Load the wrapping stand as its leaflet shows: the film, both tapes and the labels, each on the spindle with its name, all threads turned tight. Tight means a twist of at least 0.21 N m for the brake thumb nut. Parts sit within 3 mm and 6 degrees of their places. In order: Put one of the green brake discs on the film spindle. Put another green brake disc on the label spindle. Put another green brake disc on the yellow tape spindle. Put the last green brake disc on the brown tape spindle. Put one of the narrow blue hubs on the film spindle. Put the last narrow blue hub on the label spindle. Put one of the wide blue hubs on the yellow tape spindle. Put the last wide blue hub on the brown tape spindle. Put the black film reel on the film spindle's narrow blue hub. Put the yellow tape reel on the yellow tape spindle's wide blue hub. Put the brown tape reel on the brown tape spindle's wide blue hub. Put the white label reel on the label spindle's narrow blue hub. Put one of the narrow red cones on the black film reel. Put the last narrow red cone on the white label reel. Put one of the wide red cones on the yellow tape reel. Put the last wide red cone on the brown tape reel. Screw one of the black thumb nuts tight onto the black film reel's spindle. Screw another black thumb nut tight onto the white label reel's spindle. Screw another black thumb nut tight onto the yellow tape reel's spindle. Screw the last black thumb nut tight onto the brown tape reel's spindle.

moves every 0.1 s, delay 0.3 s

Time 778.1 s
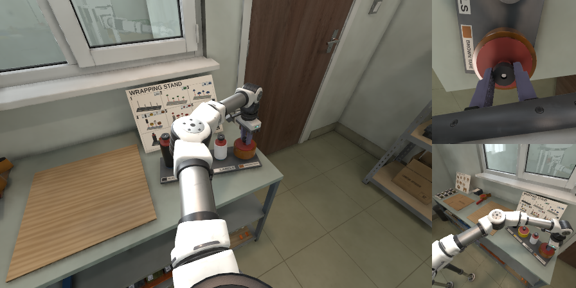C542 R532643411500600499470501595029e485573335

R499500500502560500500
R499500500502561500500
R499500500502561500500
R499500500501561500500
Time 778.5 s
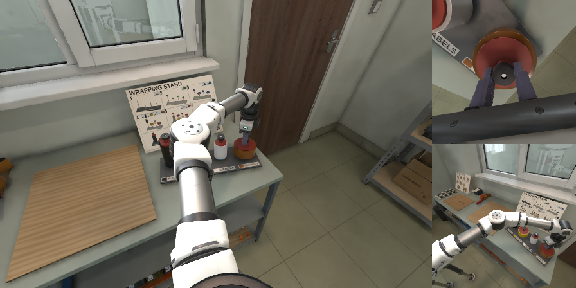C542 R532643411500600499549501587029e485575335

R499500500501562500500
R499500500501551500500
R499500500501528500492
R499500499500510500500
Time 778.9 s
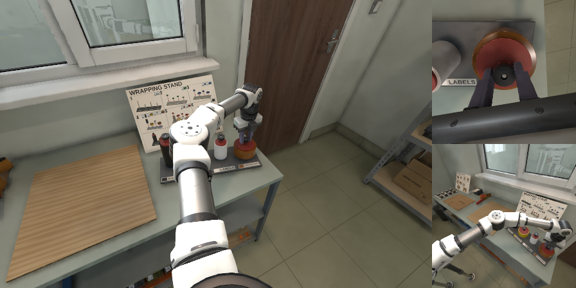C542 R532643411500600499597500524032e484576335

R499500499500502500492
hold
hold
hold
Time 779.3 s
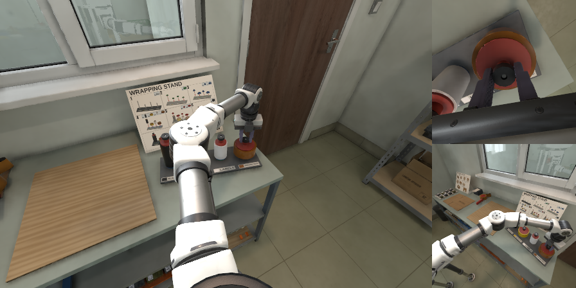C542 R532643411500600500600500499030e484576335

hold
R499500500500507500490
R499500500500514500500
R499500500500519500500
R499500500500519500500
R499500500500519500500
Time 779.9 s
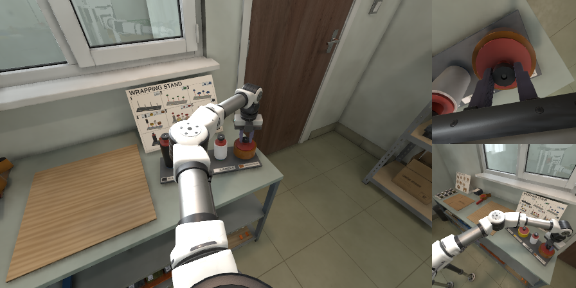C542 R532643411500600500600500493030e484576335

R499500500501519500500
R499500499501514500500
R499500499500507500500
hold
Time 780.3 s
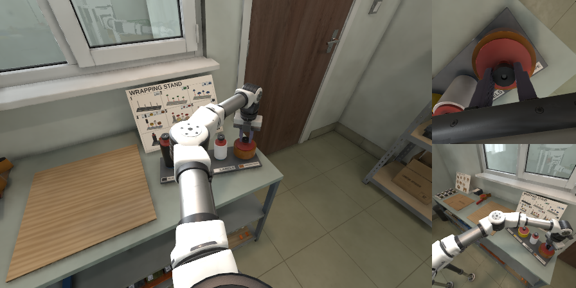C542 R532643411500600499595500470030e484576335

hold
R499500500500502500518
hold
hold
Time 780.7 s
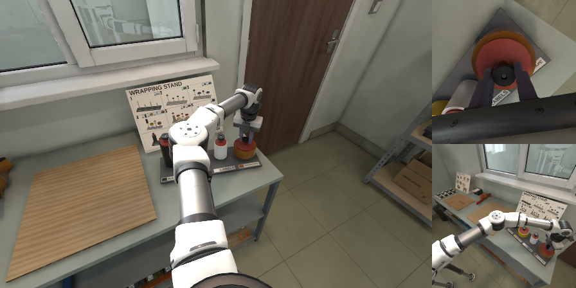C542 R532643411500600500593500462030e484576335

hold
hold
hold
hold
hold
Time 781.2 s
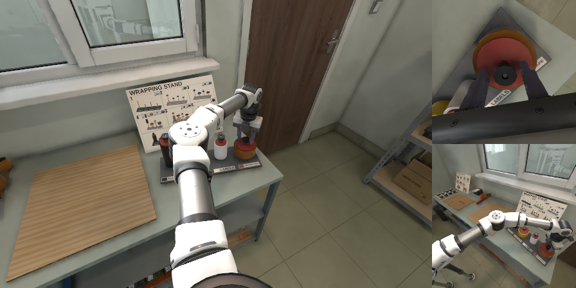C542 R532643411500600500592500461048e484576335

R500488500
R499478499500499500504
R493473498500494500500
R486478497500488500500
R480481496500484500500
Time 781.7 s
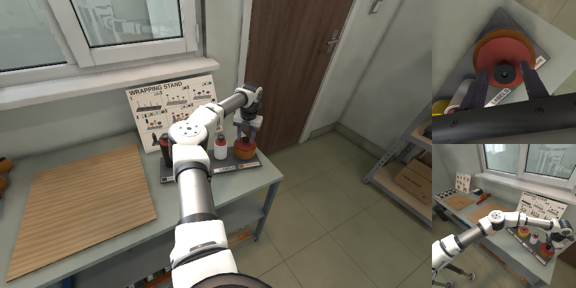C542 R532639411500600500592500461048e483574335

R478482495499483500500
R476482494499482500500
R475483495500481500500
R474485494500481500500
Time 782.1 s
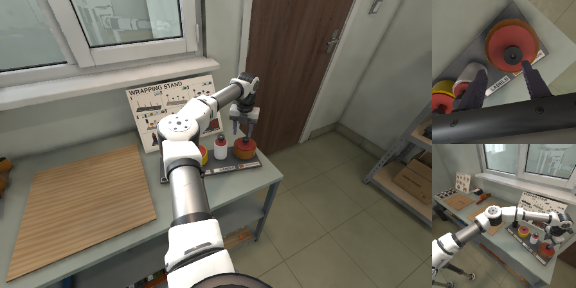C542 R525631410500600500598500479052e477569333

R473487494499482500500
R472491494499482500500
R473497494500483500500
R477502495500486500500
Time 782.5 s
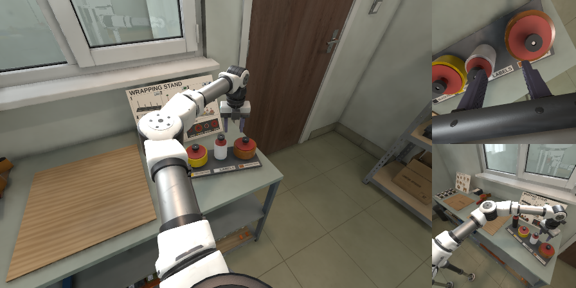C542 R515624407500600500600500505052e469565330

R484504496500489500500
R492503498
hold
hold
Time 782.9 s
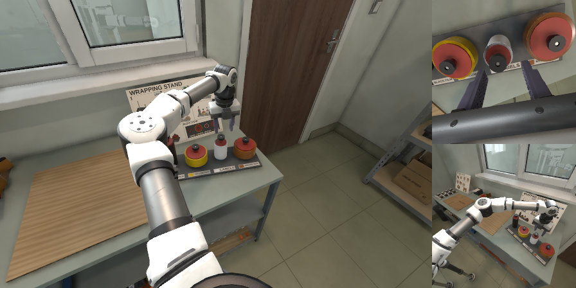C542 R506624405500600500597500525052e462564326

R500500500
hold
R499504500
R499511500500499500500
R499517500
R499518500
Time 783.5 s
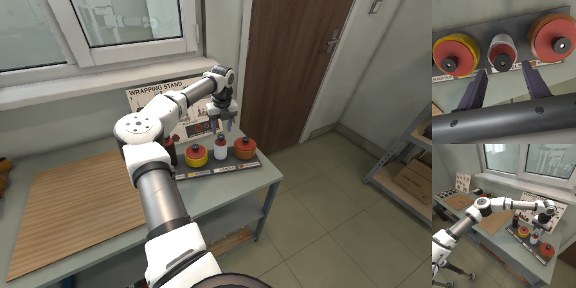C542 R505624405500600500596500527052e461565326

R500516500
R500514500
R500510500
R500505500
